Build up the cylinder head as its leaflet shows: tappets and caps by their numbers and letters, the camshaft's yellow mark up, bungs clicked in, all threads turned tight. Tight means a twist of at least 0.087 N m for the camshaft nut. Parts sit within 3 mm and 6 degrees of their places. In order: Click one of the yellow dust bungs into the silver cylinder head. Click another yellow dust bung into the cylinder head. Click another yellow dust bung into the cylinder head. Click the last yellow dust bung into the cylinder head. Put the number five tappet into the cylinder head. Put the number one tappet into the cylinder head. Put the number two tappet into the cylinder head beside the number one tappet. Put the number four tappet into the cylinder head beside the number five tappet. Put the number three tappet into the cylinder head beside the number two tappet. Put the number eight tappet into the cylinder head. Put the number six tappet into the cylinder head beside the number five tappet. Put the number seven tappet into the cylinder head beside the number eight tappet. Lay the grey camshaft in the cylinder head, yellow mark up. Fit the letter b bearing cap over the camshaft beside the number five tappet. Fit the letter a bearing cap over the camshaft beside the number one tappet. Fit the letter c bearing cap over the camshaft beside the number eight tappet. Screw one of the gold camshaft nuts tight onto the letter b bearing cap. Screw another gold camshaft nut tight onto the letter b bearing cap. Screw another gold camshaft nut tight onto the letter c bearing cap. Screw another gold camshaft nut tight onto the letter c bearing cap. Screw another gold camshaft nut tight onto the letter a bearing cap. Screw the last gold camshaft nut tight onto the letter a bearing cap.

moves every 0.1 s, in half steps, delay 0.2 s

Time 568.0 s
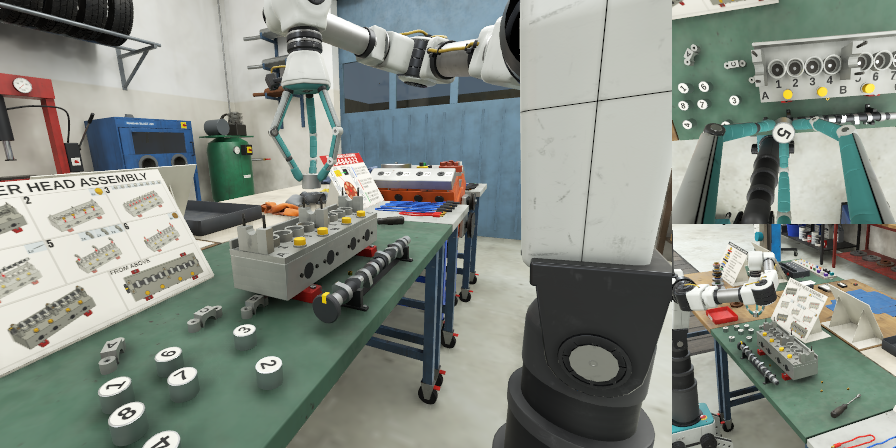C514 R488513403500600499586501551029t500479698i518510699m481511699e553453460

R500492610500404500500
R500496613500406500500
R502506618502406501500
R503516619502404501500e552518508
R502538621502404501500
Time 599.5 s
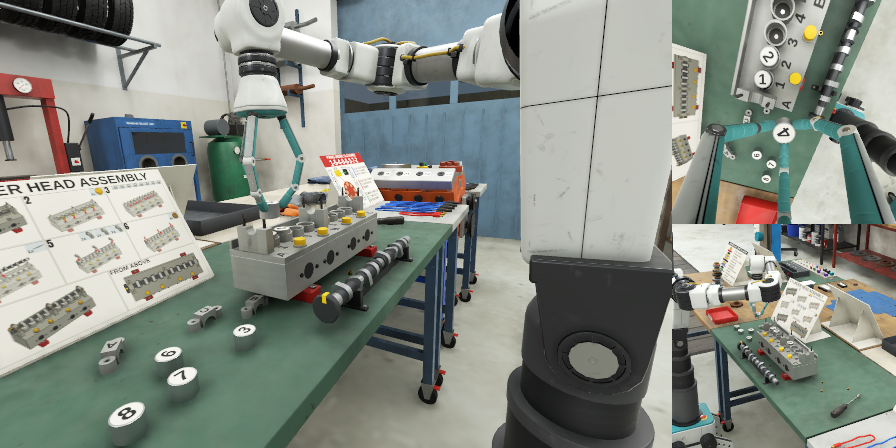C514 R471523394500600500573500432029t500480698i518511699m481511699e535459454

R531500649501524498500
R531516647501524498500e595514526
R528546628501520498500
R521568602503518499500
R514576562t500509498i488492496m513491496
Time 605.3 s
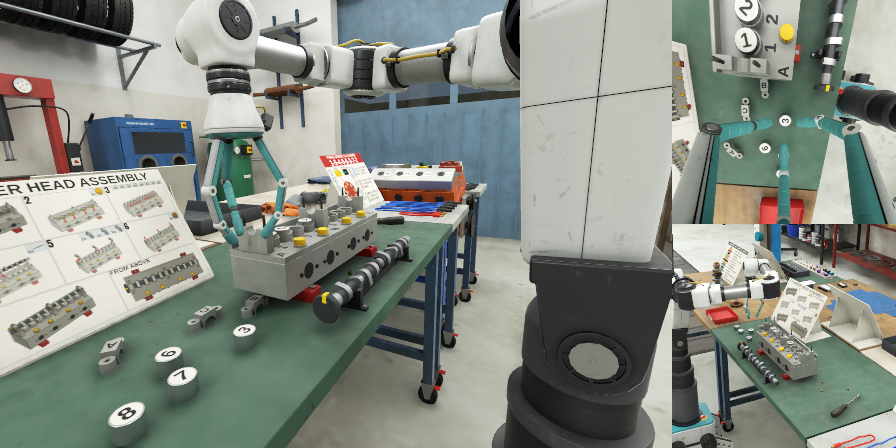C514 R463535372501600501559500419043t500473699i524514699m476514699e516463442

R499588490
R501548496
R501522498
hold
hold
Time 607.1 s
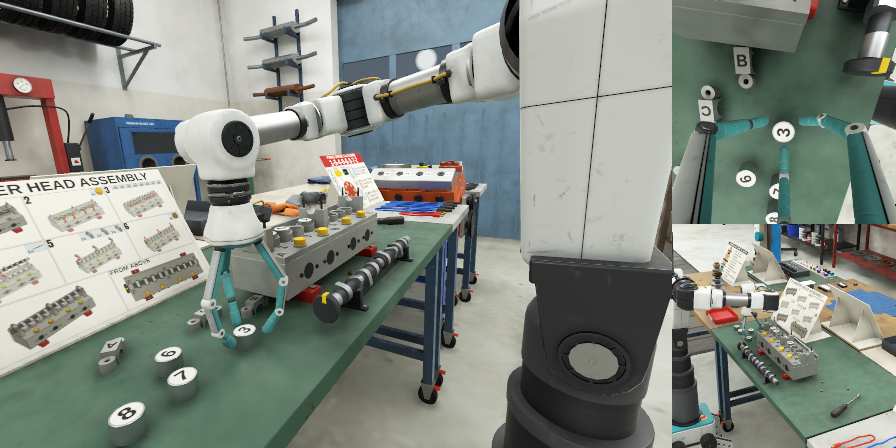C514 R461570367500600500561500421053t500467699i528516699m472517699e512482438

Rt500507500i493496500m507496500
R501502498t500511500i490494500m510494500
Rt500511500m509495500
Rt500504500i495497499m506497499
Rt500508498i489494496m512493496
Rt500512495i482490493m518489493
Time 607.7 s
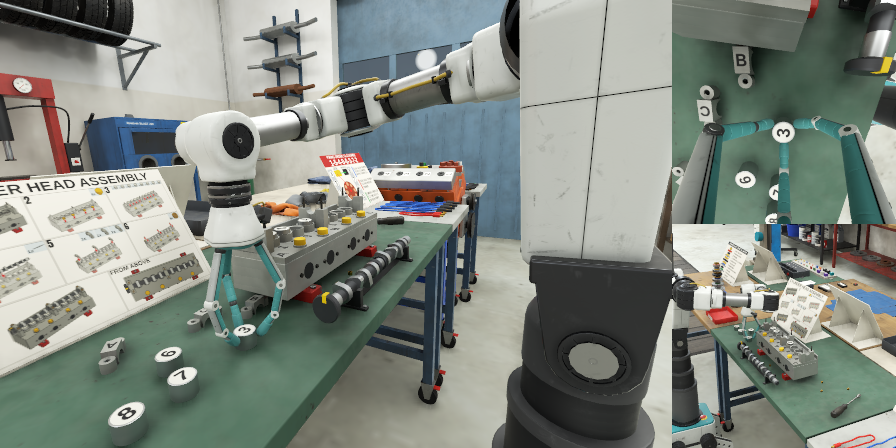C514 R461571367500600500561500421033t500477699i519511699m480512700e512482438

Rt500513496
hold
R501486496
R501464496
R501432498
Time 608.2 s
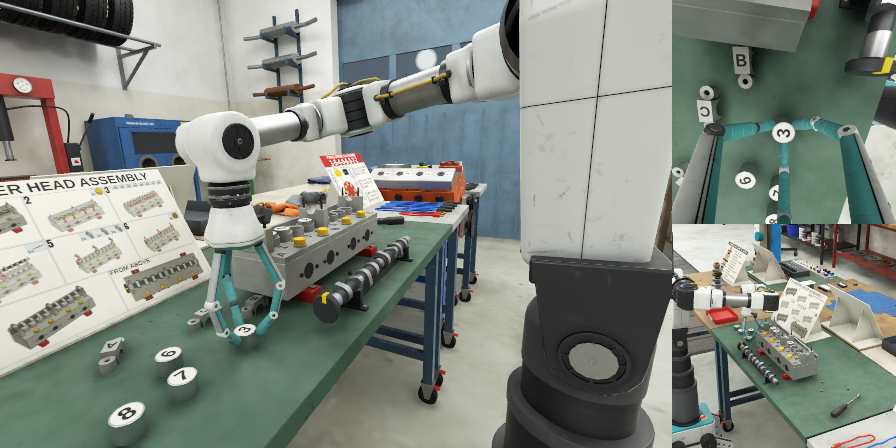C514 R461571367500600500561500421029t500478698i518511698m482511699e512482438

R502398501500498500500e503442509
R503372507500494500500
R503356514500488500500i483490494m518489493
R507352529501484498500t500513496i482489494m519488493
R510356543501482498500
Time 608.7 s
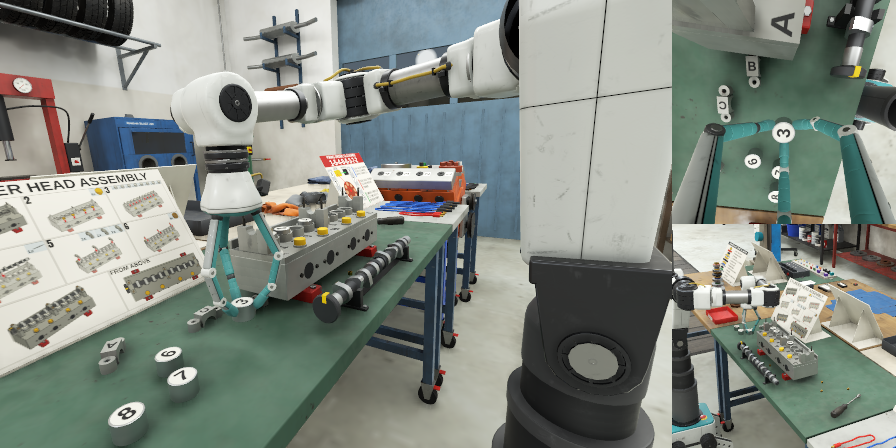C514 R461556367500600500562500422029t500479698i518510698m482511699e513474439

R513366564501482498500
R518384586500480500500t500514496
R524410609500480500500
R528440628500480500500
R530468637501480498500
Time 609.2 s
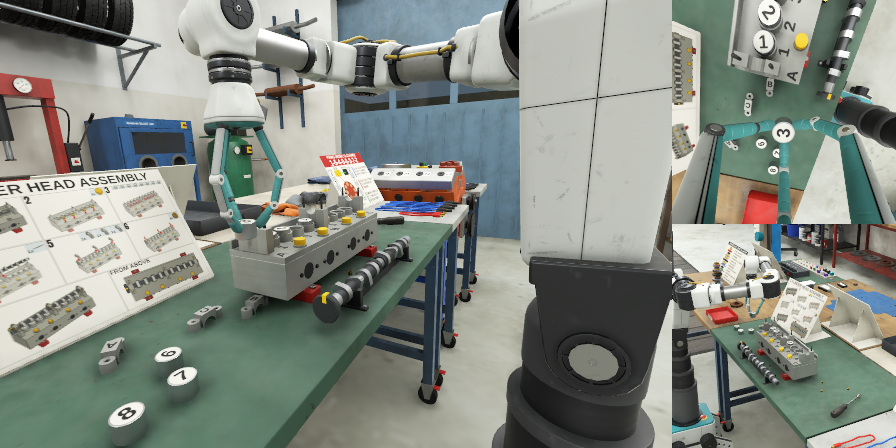C514 R464526378500600500572500430029t500478698i518510699m482511699e521459446

R530492644501480498500
R530512644501480498500e603516548
R531526642503482499500
R529544631503484499500
R525562612502486501500
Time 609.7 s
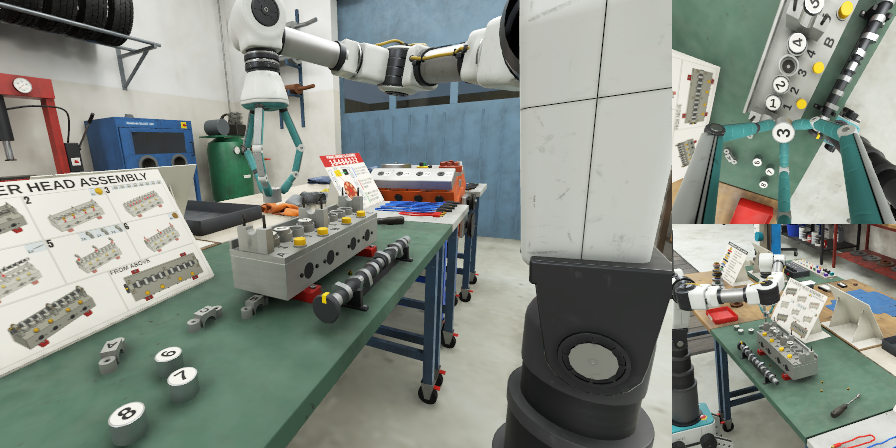C514 R470520408500600499581500442029t500478698i518510699m482511699e543459458

R518572581502490501500t500508498i488493496m512492496
R511566545502492501500
R505548518
hold
R499508497
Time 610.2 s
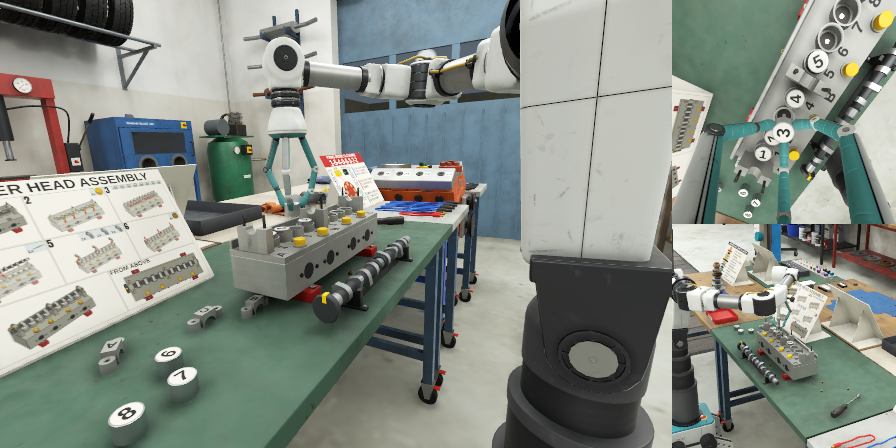C514 R475533430500600500587500450030t500478698i518510699m482511699e557466463

hold
hold
hold
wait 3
R502510497
R502522497
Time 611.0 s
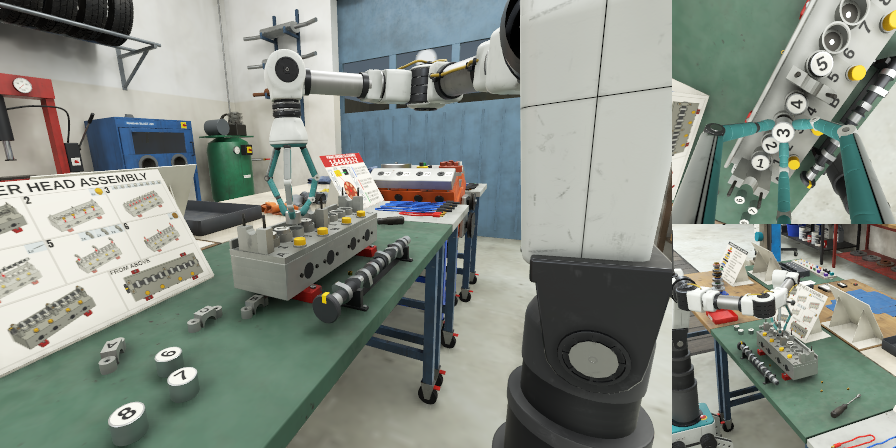C514 R475536431500600500587500451030t500478699i518510699m482510699e558467463

R502534497
R501532496
R501522496
hold
hold
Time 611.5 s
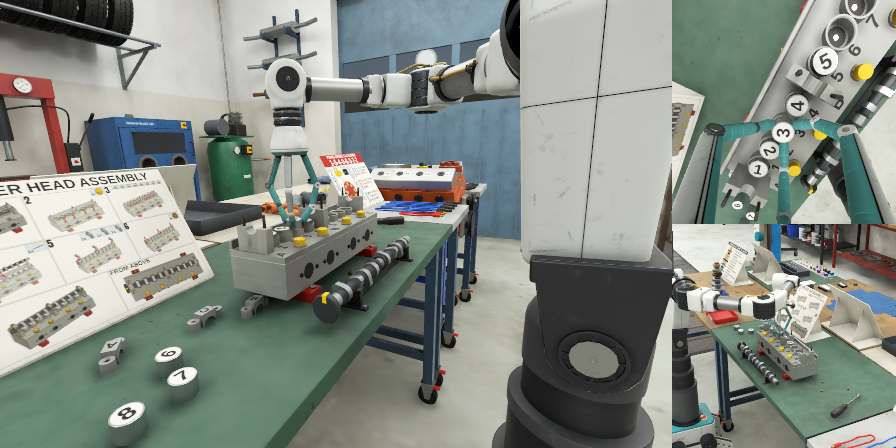C514 R475541431500600500587500451030t500478699i518510699m482510699e558469463

R501498498t500510497i487492495m513491495
Rt500509497i489493496m512492496
Rt500507498i491494497m509494497
Rt500502499i497498499m503498499
Rt500499500i500501500m500501500
Rt500499500i501501500m499501500
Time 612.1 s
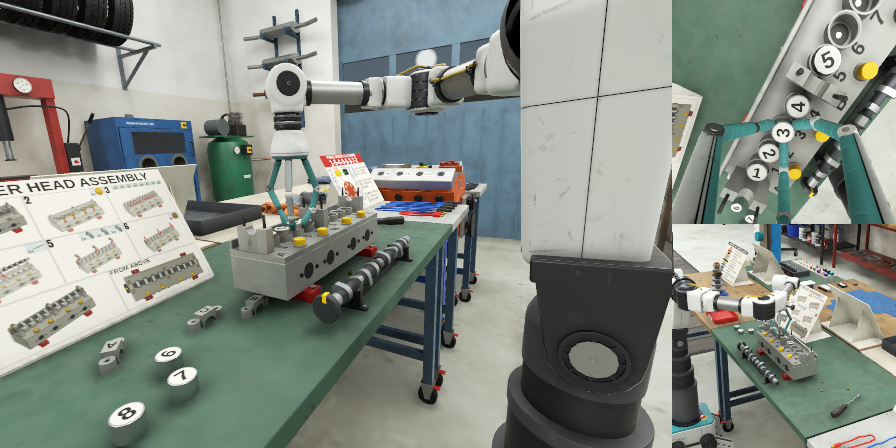C514 R475542431500600500587500451030t500477698i518510699m481510699e558470463

Rt500499500i501501500m498501500
R501498496t500498500i502501500m498501500
Rt500494500i506503500m495503500
Rt500492500i508505500m493504500
Rt500494501
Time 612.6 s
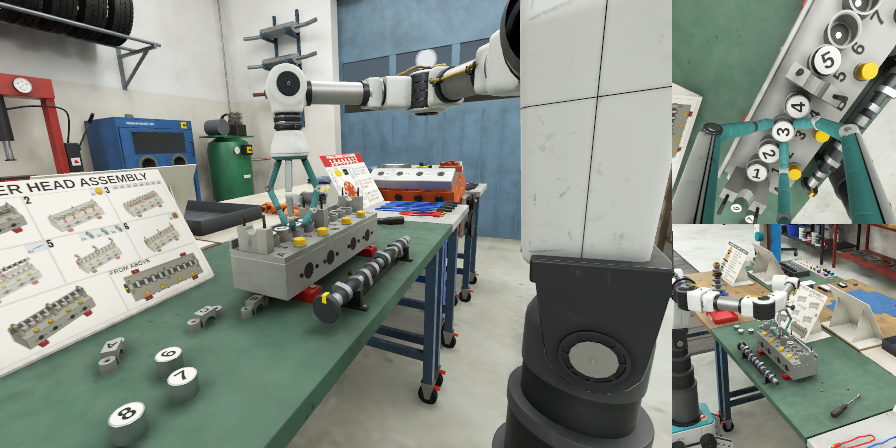C514 R475543431500600500587500451036t500475698i520512699m479512699e558470463

Ri505503501m495502501
R501494498i505501501m495502501
R499474497i505501501
R499448494m495501501
R491416473i501500500m499500500e486462496
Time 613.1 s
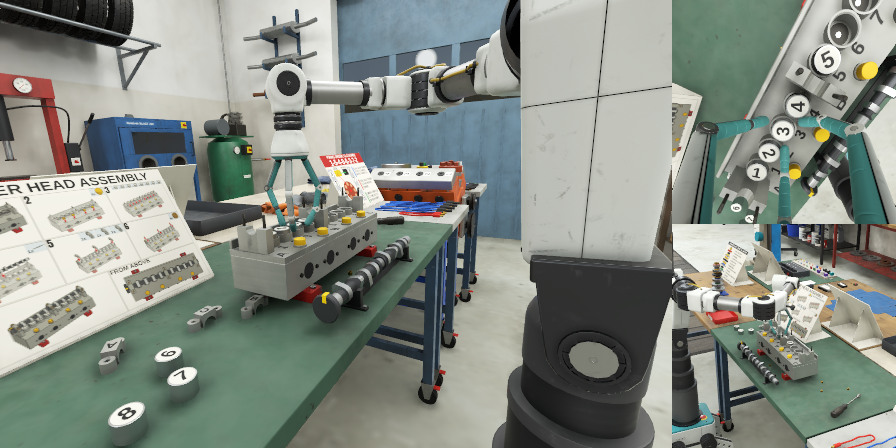C514 R475542431500600500587500451051t500467699i527516699m473517699e558470463

R485398447i499500500m501499500
R470410407500502500500i498499500
R461440374
R455478353
R450502346499502497500
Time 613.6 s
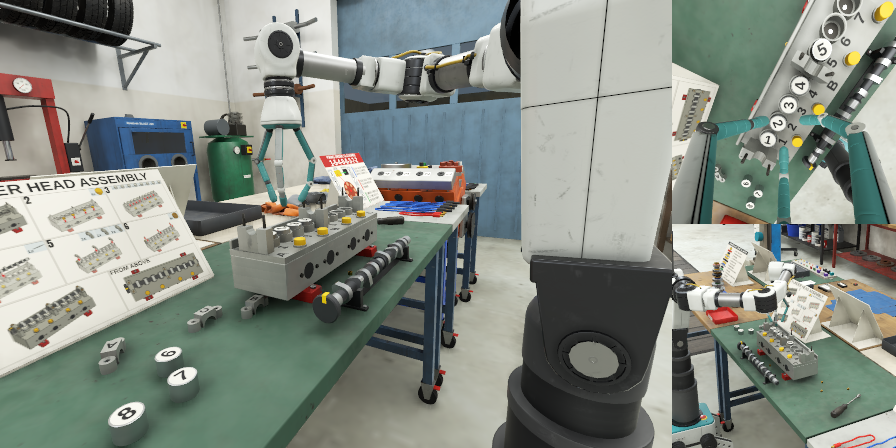C514 R472526421499600500587501450054t500467699i529517700m471516700e553463461

R450518346e387498443
R452530347500502500500
R453538350499502502500
R454544351499502502500
R453546352
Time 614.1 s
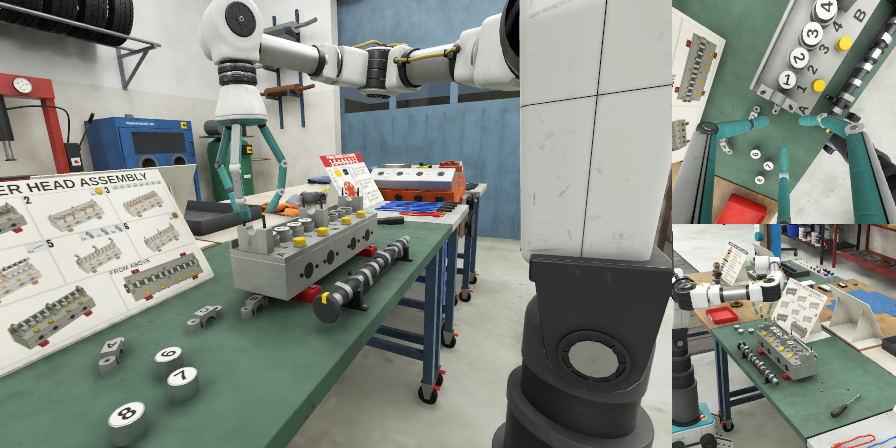C514 R461528389501600501586500449053t500467699i529516700m471516700e528460450

R453548352499502502500
R454550351499504502500
R456552352
R454556355
R454562358499502502500
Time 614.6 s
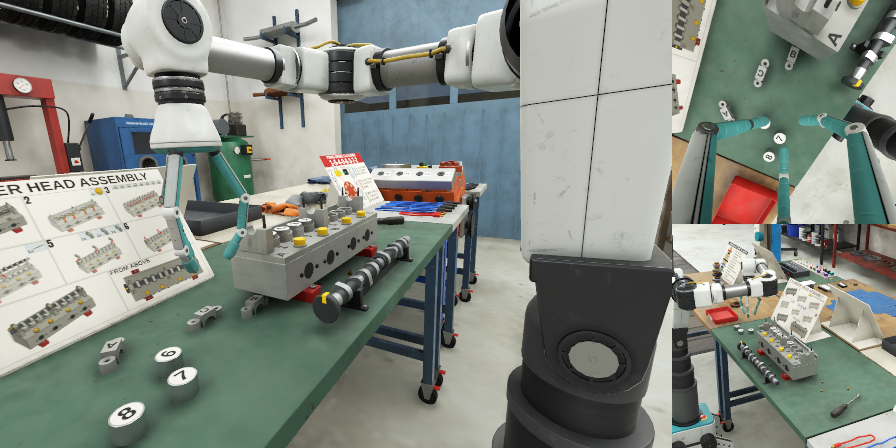C514 R451538358501600500585499448053t500467699i529516700m471516700e505465431

R459568366
R463572381
R475570417
R487560454
R497540483
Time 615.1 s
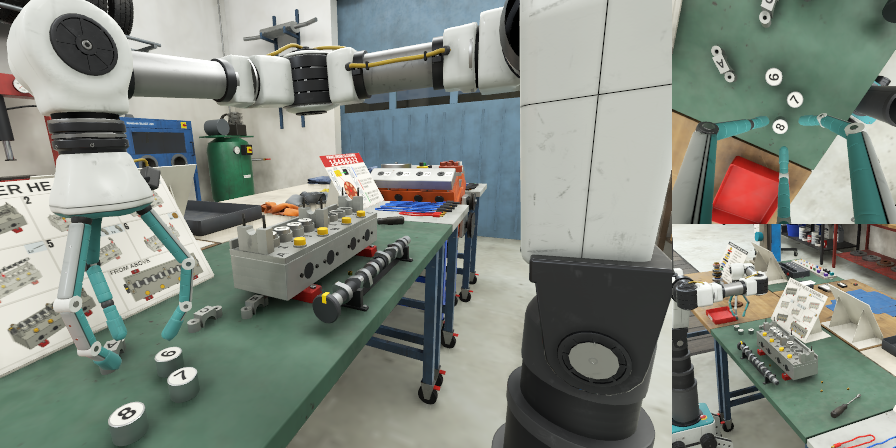C514 R441553329501600500585499447053t500467699i529516700m471516700e490473406

hold
hold
hold
hold
hold
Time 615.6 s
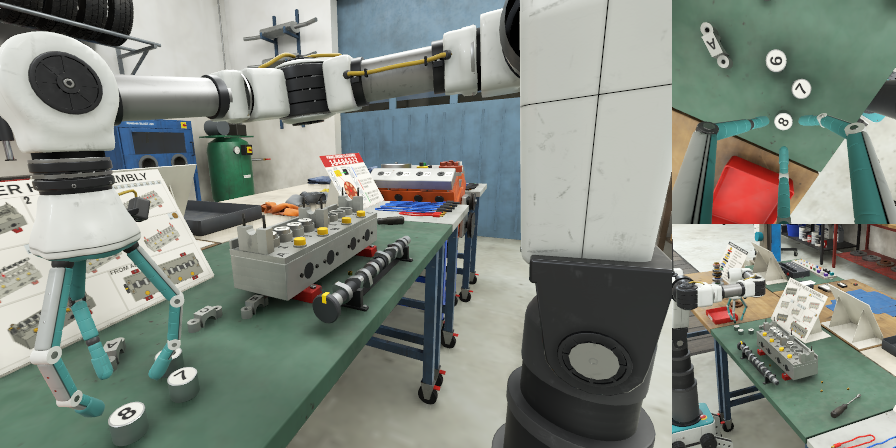C514 R440559326500600500585500447053t500467699i529516700m471516700e488478400

R500498500
R502498501
hold
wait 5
R499522497
R499544497503502499500
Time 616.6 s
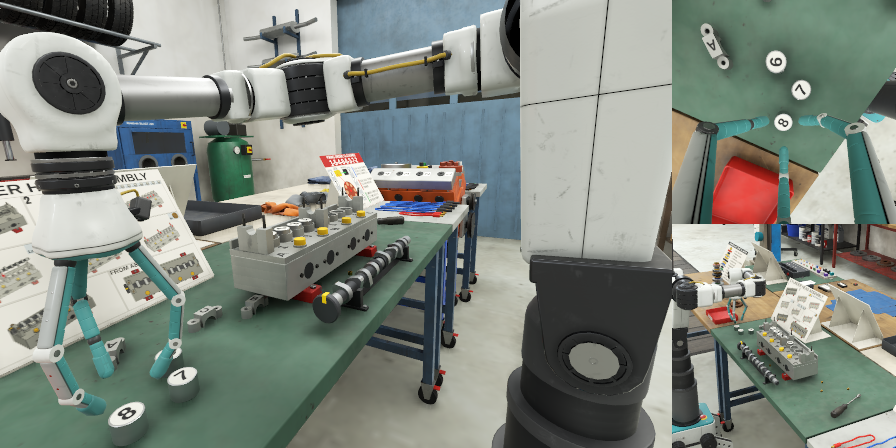C514 R440559326500600500585500447053t500467699i529516700m471516700e488478401

R501560498
R501558498
R501538498
R501520498
hold
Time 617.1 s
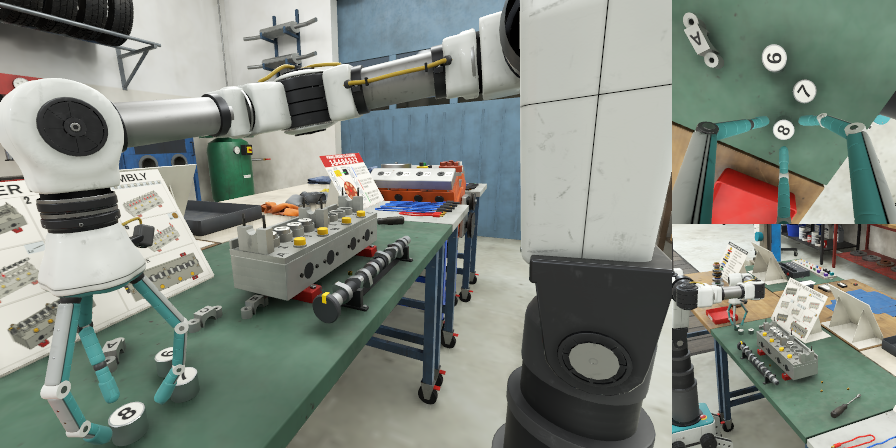C514 R440569326501600501584500446053t500467699i529516700m471516700e488482399

hold
hold
Rt500503500i497499500m503499500
R501500498t500508500i492496500m508496500
Rt500512500i489494500m511494500
Rt500503499i496498499m504497499
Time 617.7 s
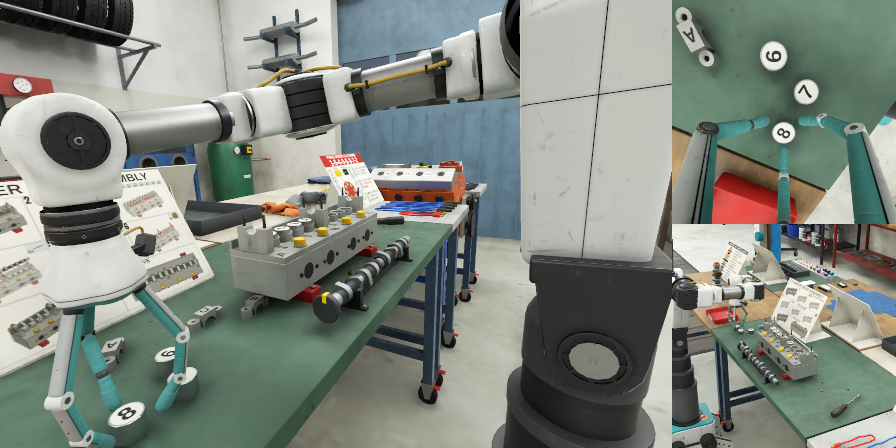C514 R440571326500600501584500446050t500469699i527516700m473516700e488483399

Rt500508498i489494497m511494497
Rt500513496i484490494m517490494
Rt500509498i489494497m511494497
Rt500510498i487493496m513492496
hold
Rt500510497i486492495m514491495
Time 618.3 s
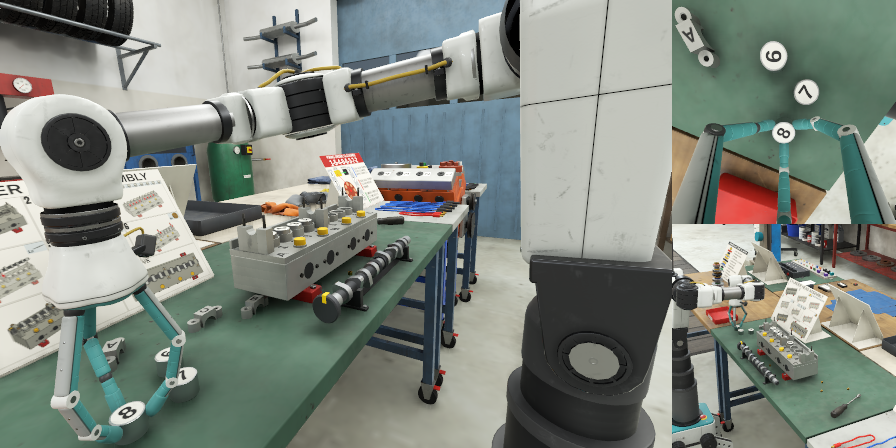C514 R440571326500600501584500446030t500478698i518510699m481511699e488483399

Rm515491495
Rt500511497i485492495
Ri485491495m516491495
hold
Rt500512497i484491495m517490494
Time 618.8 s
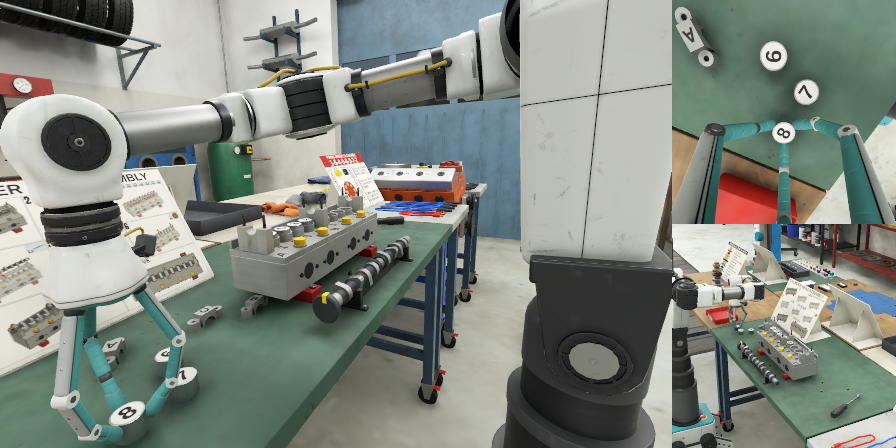C514 R440571326500600501584500446030t500479698i518511699m481511699e488483399

R502494497i483491494
R502474497
R501446498m518489494
R505406508500502500500t500513496i482490493m518489493
R510376521500504500500
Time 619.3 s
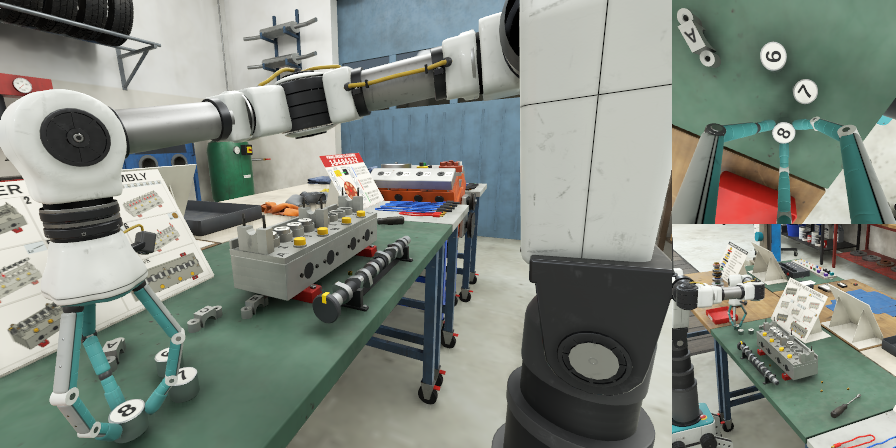C514 R440569326500600501584500446029t500479698i518511699m481511699e488483399

R518360543500506500500t500514496i481489493m520488493
R528360566500508500500
R539374590500508500500
R546390609501510498500
R552410625501510498500
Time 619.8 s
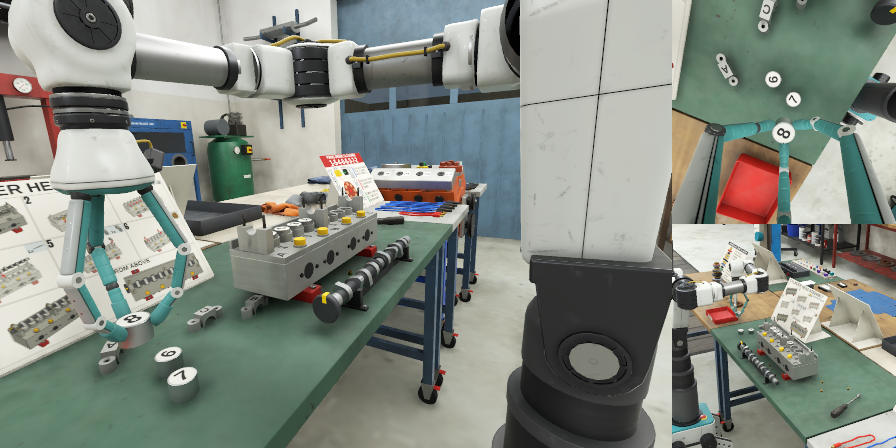C514 R443543334500600500582500443029t500479698i518510698m481511699e490470407

R557426633501510498500
R560440639501512498500
R560450642501512498500
R561460645501514498500
R561468645501514498500
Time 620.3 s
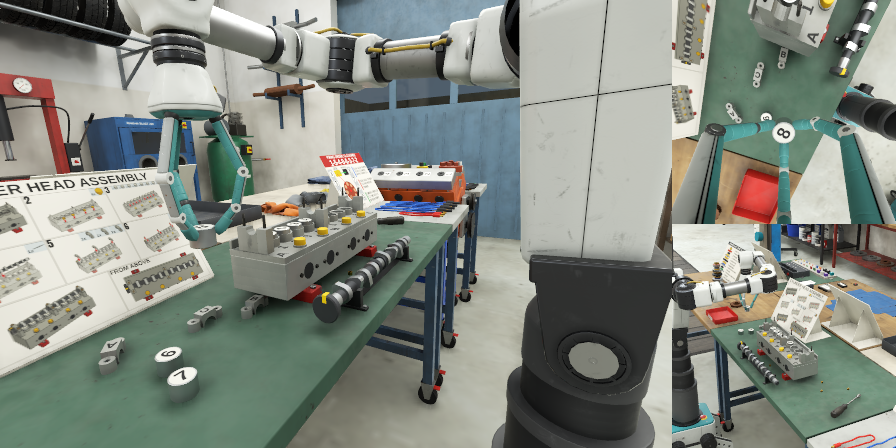C514 R455525362499600500577501436029t500479698i518510698m481511699e505460431

R561474648501514498500
R561480648501514498500e625496579
R561486648501514498500
R561490648501514498500
R564492647501514498500i481490493
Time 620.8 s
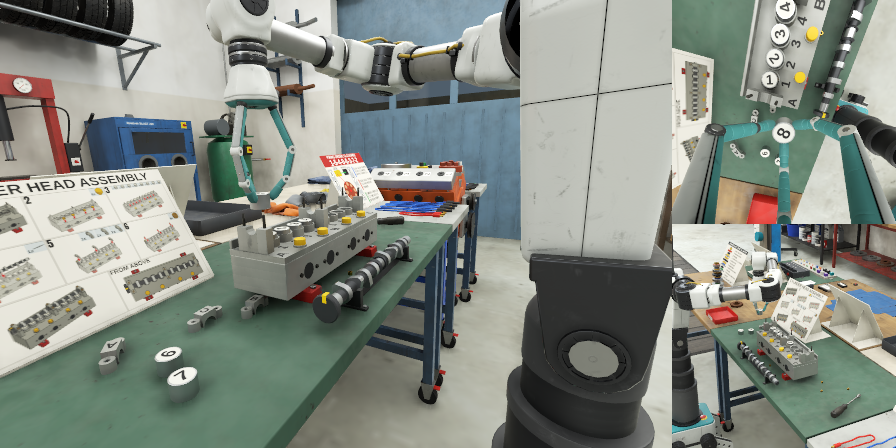C514 R468520394499600500570500429029t500479698i518510698m481511699e530459452

R563494649501514498500
R563496649501514498500
R561498648501512498500
R561500648501512498500
R561504648503512499500
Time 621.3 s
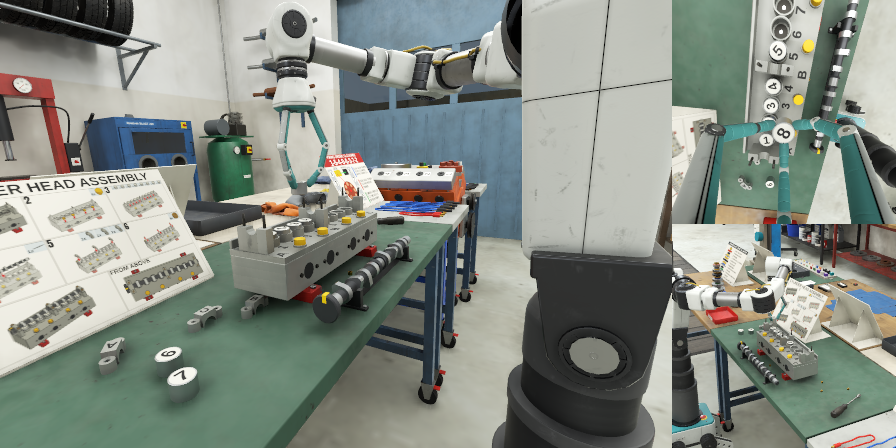C514 R481519427500600500563500422029t500479698i518511698m481511699e558461463

R563508649503512499500
R563512649503512499500
R561520648503510499500
R559528644503510499500e566508498
R555548632503508499500
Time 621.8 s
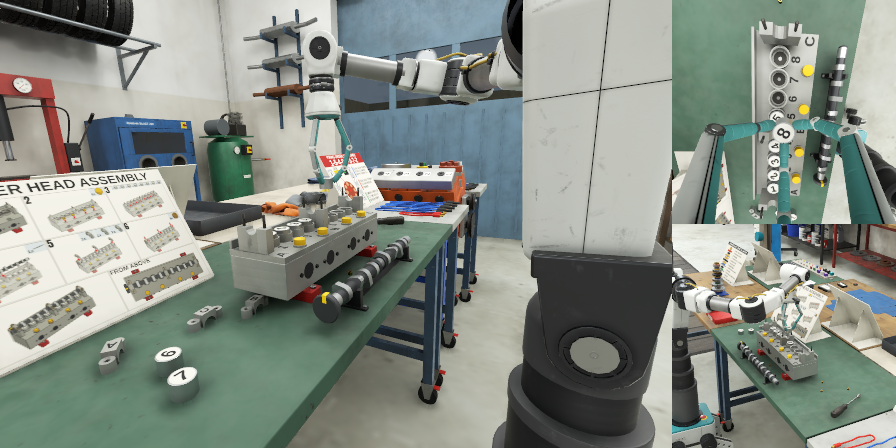C514 R495521459501600500555499417029t500479698i518511698m481511699e580464465

R548562613503508499500
R533566577
R519560541
R508538513502502501500
hold
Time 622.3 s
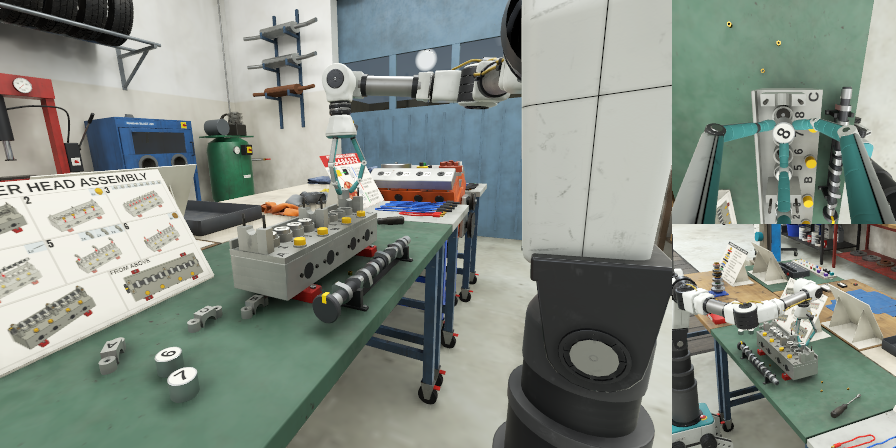C514 R505533484501600500551500414029t500479698i517511698m481511699e591467464

hold
hold
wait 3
R499496494
hold
hold
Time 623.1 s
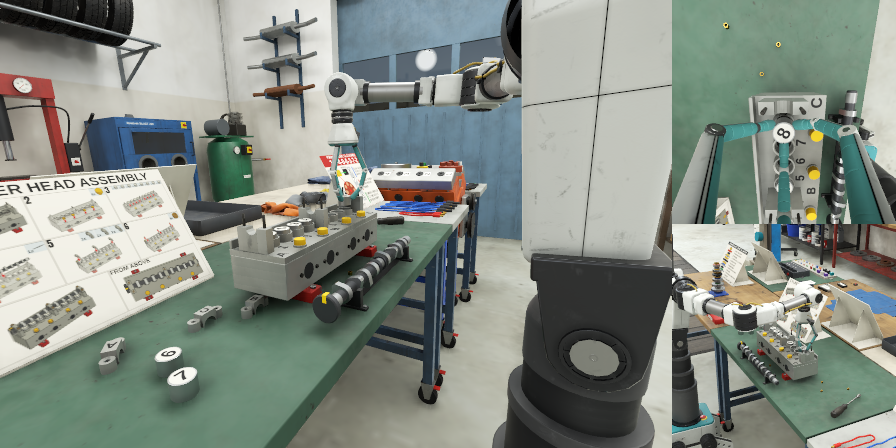C514 R506536485501600501550500414029t500479698i517511698m481511699e592469464

hold
Ri481491493m521489492
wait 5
R499508497
R499518497
R501528496
R502526497
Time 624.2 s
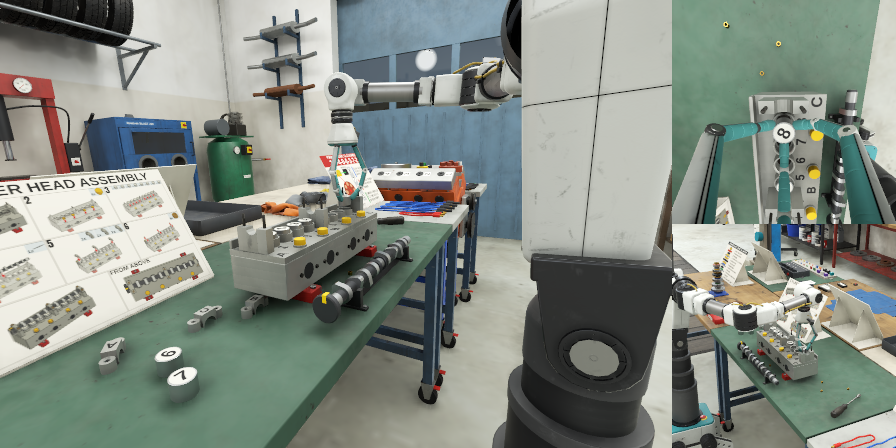C514 R505537485500600501550500414029t500479698i517511698m482511699e592469464

R502518497
hold
hold
hold
Rt500510497i485493496m516491495
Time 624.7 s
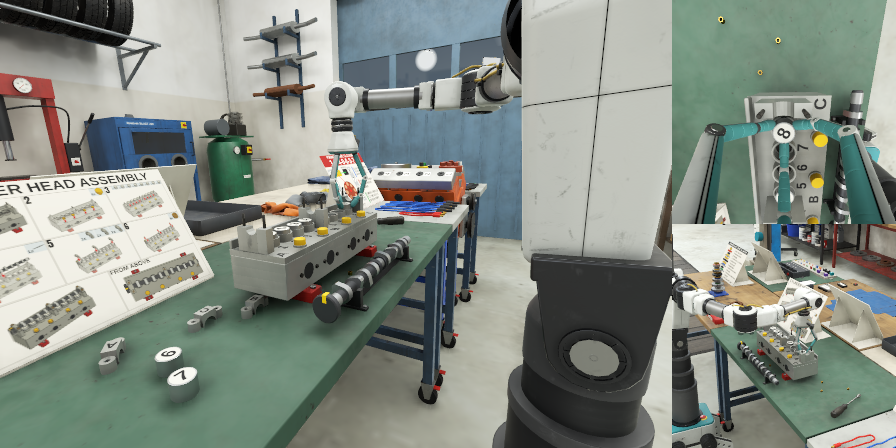C514 R505542485501600501550500414029t500479698i518511698m482511699e592470464

Rt500504499i495498499m505497499
Rt500499500i501500500m499500500
Ri501500500m499500500
Rt500498500i501501500m499501500
Rt500498500i502501500m499501500
Rt500497500m498501500
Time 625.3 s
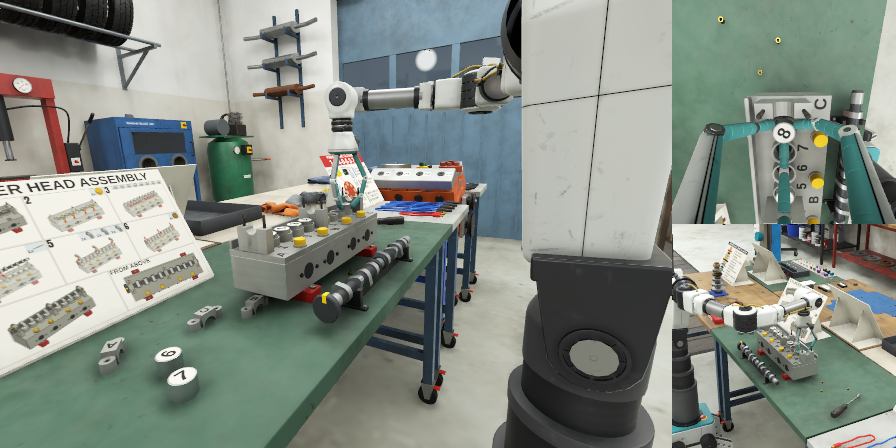C514 R505542485501600501550500414033t500478698i519512699m480512699e592470464

Rt500498500i502501500
Rt500498501i502501500m498501500
Rt500498501i502501500
R499494497i502501500
R499474497m499500500
R497450491
R482426462
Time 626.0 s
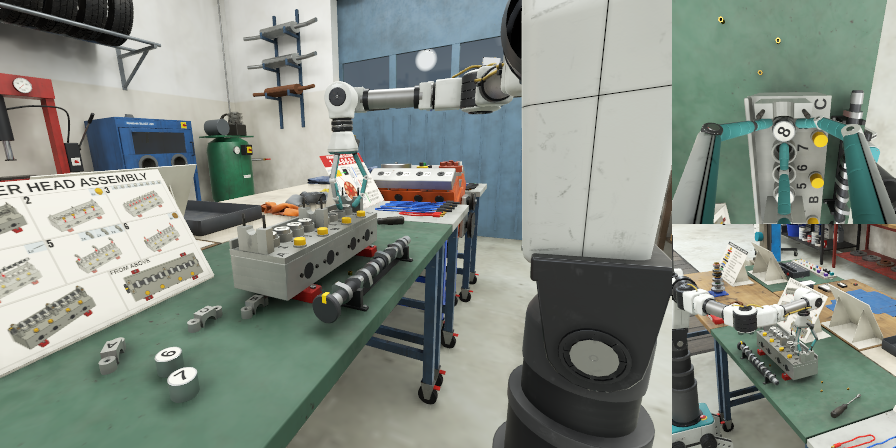C514 R505542485501600501550500414041t500473699i523514699m477514700e592470464

R465418425500498500500
R447428391e455476504
R437448370498496499500t500499500
R433464358
R429476353498496499500
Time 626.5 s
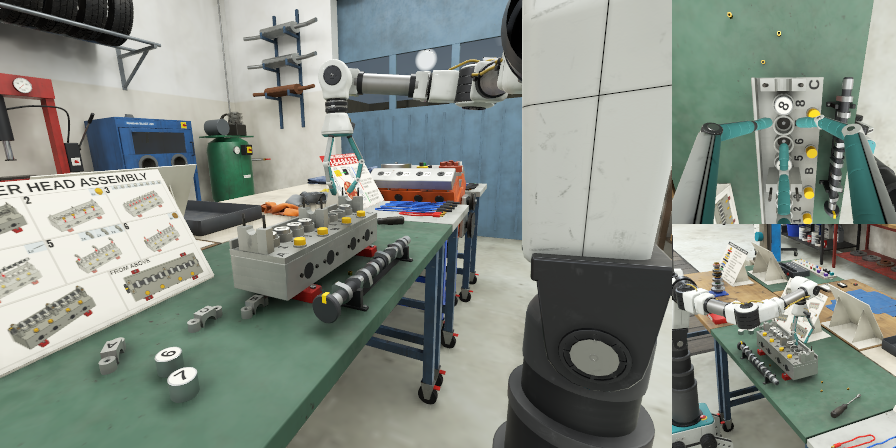C514 R500529476500600501551501414042t500473699i524514699m476514700e588467465

R430482351
R429486353500496500500e405490493
R429490353500496500500e401488488
R429492353499496502500e393488480
R430496351497496501500e392490475
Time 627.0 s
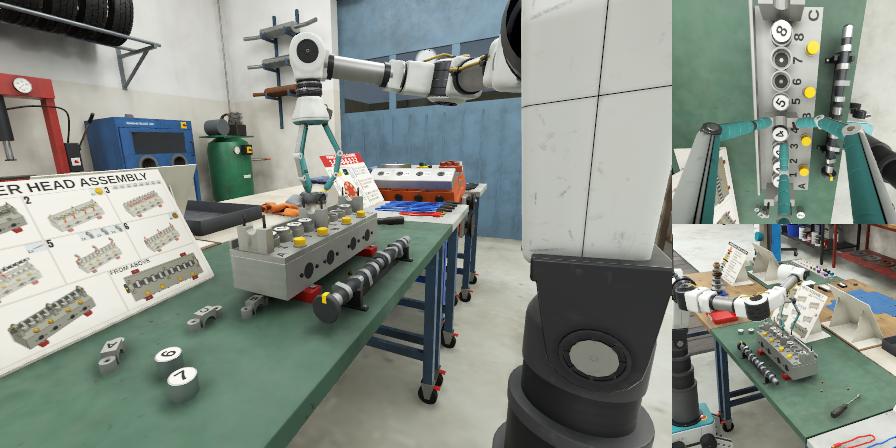C514 R485524445501600501553500415043t500472700i524514699m476514700e570464465

R430498351497496501500
R430500351499494502500
R429504353499494502500
R429508353
R429514353500496500500
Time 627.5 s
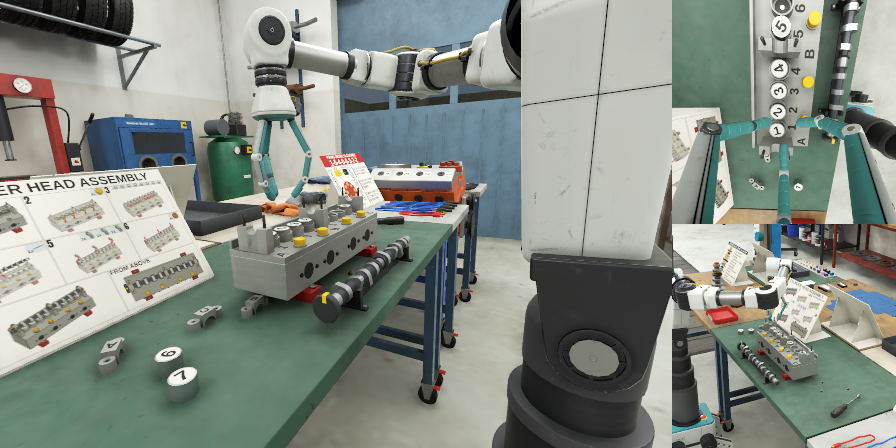C514 R469523414501600500556500417043t500472700i524514699m476514700e544461458

R430520354500496500500
R430528354499496502500
R433540358499496502500
R434552364499496502500
R438570371499496502500
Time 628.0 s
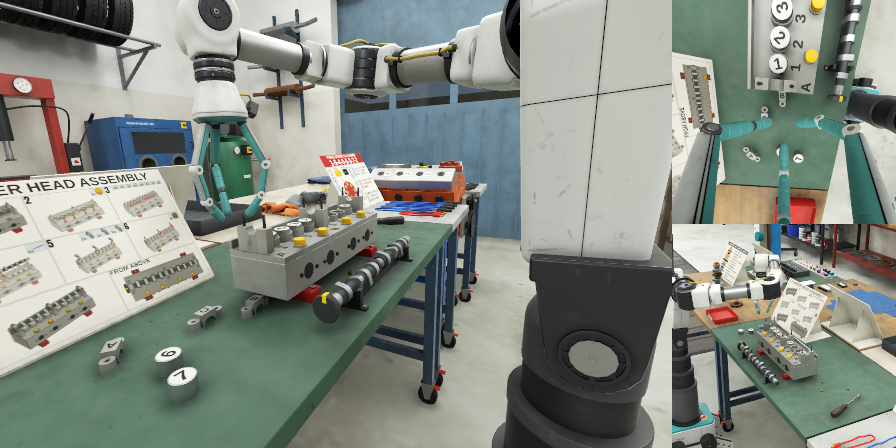C514 R454527383501600500558500419043t500472700i524514699m476514700e517462443

R444588385
R458608411499496502500
R471618435
R485606464
R493580481
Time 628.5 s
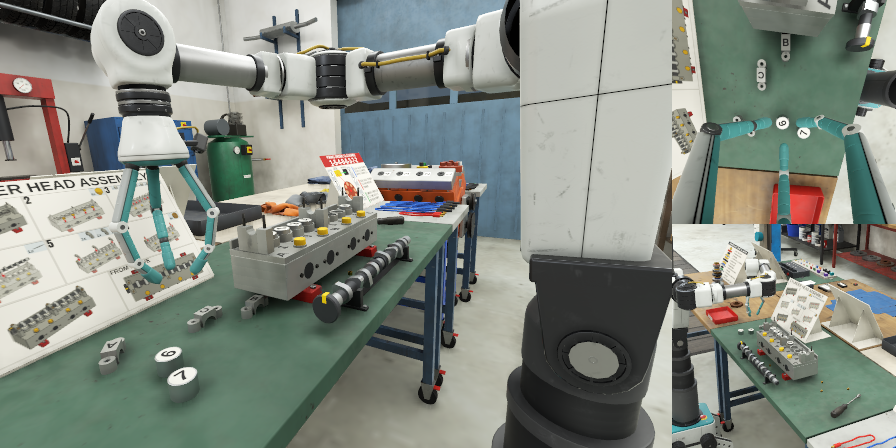C514 R440543357501600500560499420043t500472700i524514699m476514700e499470423

R499546494
hold
hold
hold
hold
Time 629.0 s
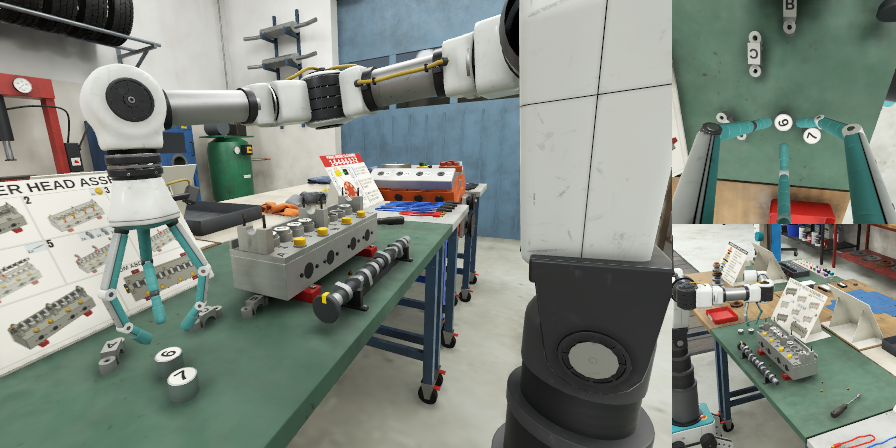C514 R438559353501600500561499421043t500472700i524514699m476514700e497478419

hold
hold
hold
R501500498
hold
hold
R502498497
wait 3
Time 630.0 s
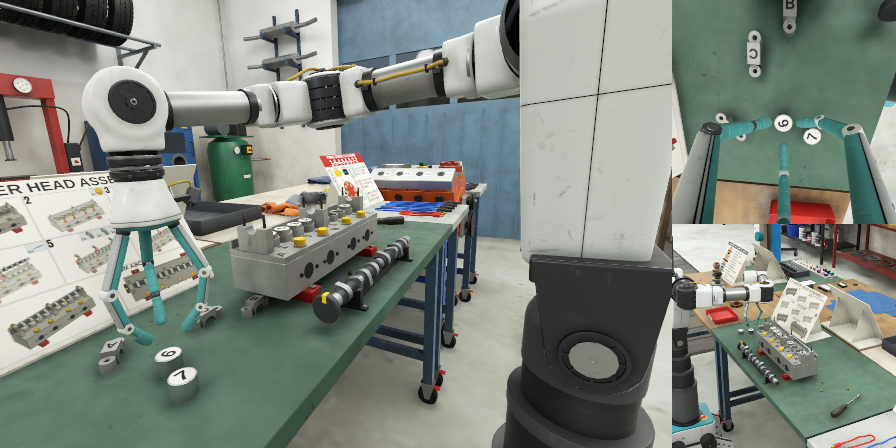C514 R438559353501600500561499421043t500472700i524514699m476514700e497479419

R499520497502500501500t500497500i503501500m497502500
R501542496t500495500i505502500m495503500e499516497
R501560496
R499558497m498501500
R499538497
hold
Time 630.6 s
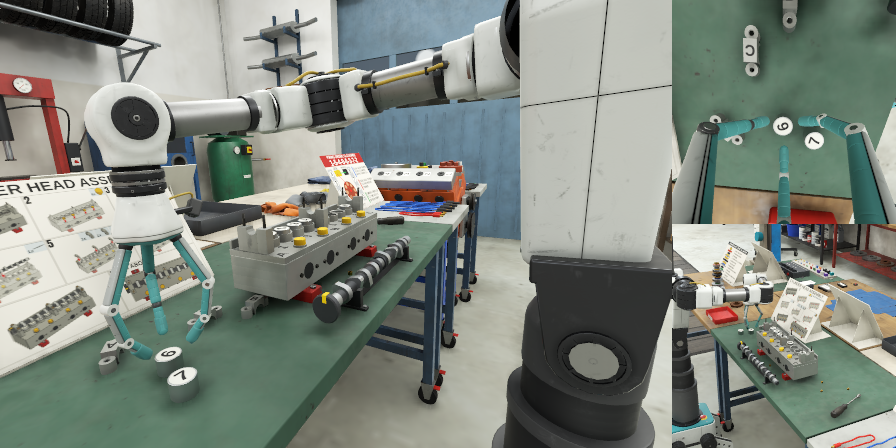C514 R438565353500600500561500421052t500467700i528516699m472516700e497481419

hold
hold
R501500498t500503500i498499500m503499500
R501502498t500508500i493496500m507496500
Rt500512500i490494500m511494500
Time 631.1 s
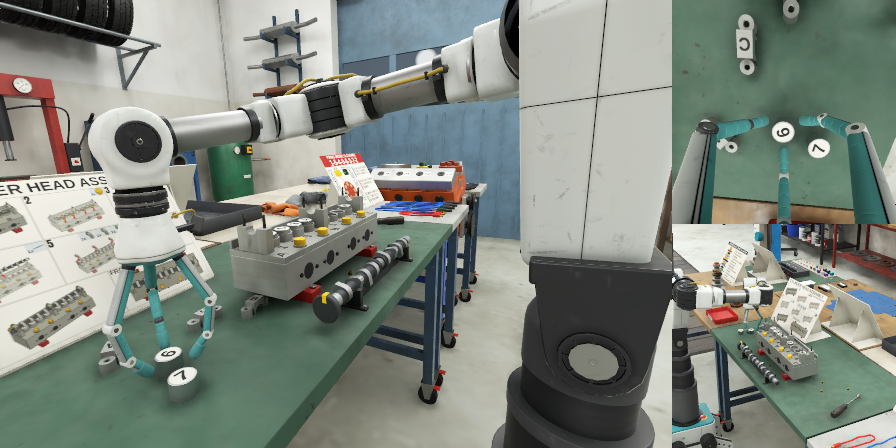C514 R438570353500600500561500421053t500467700i528516699m471516700e497483418

Rt500501500i499499500m502499500
Rt500506498i493496498m508495498
Rt500512497i486492496m514491495
Rt500518495i479488493m521487493
R499494497t500513496i484491495m516490494
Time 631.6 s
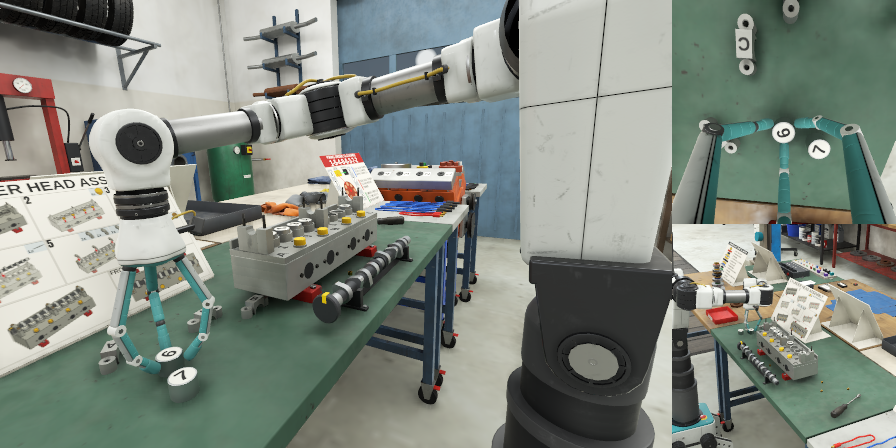C514 R438571353500600500561500421032t500477699i520511698m481511699e497484418

R499474497
R501446498t500513496i484490494m516490494
R504404505499498502500m517490494
R510372514500496500500
R517354533500494500500t500514496i482489494m518489493
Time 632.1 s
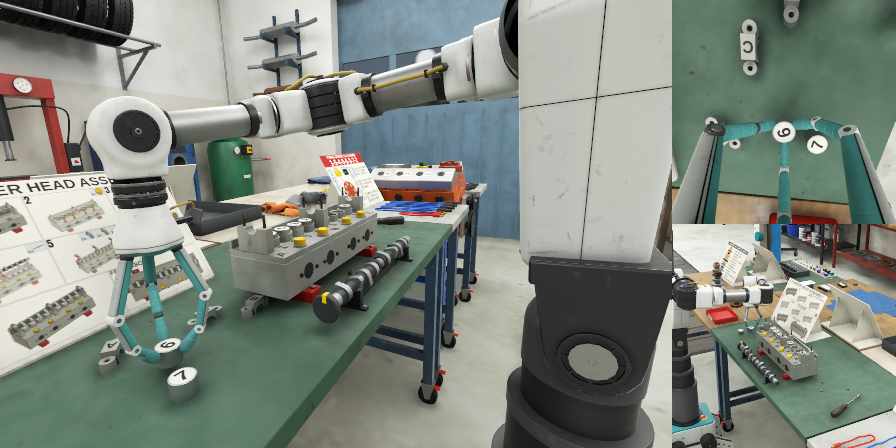C514 R438566353500600500561500421029t500479698i518511698m482511699e497482418

R528354552500492500500t500515496i481488493m519488493
R539366576500490500500
R550380595501488498500
R558400612501486498500
R562418624501486498500
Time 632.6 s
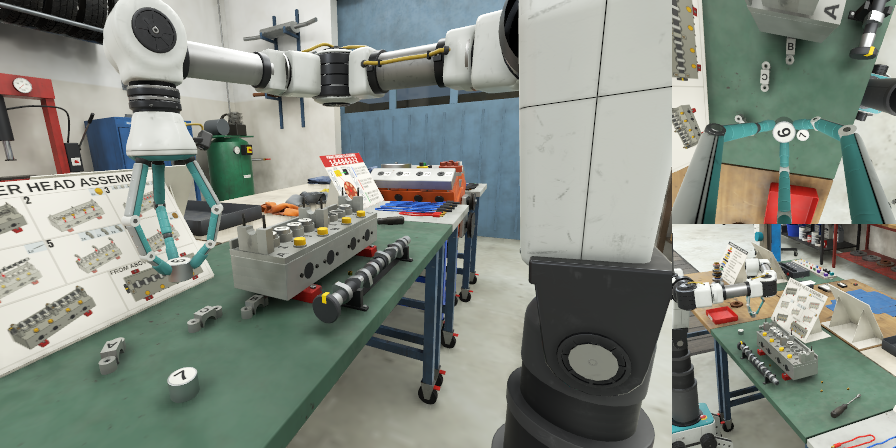C514 R443537363499600500565501424029t500479698i518511698m482511699e502467428

R567438632501486498500
R569450639501486498500
R571464640501486498500
R572472642501486498500
R572482642501484498500
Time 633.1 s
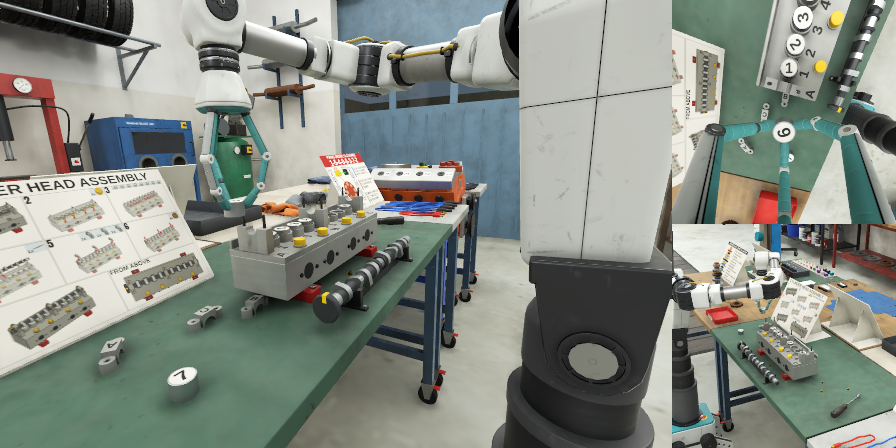C514 R457521391499600500573500432029t500479698i518511698m482511699e522460447

R573488644501484498500e624506555
R573494644501486498500e627506547
R573498644503486499500e623506538
R573502644503486499500
R573508644501486498500
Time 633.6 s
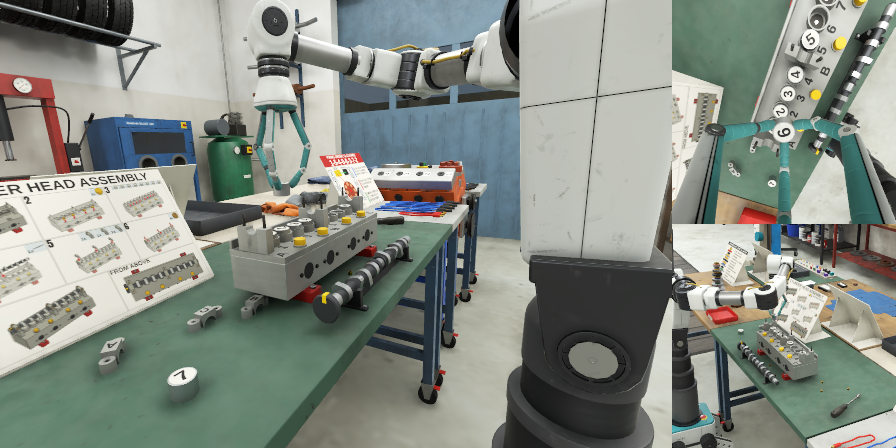C514 R473519423499600499580500440029t500479698i518511698m482511699e549460460

R572518642501488498500
R569530639501490498500
R564550625503490499500
R554568607502492501500
R537572572502494501500
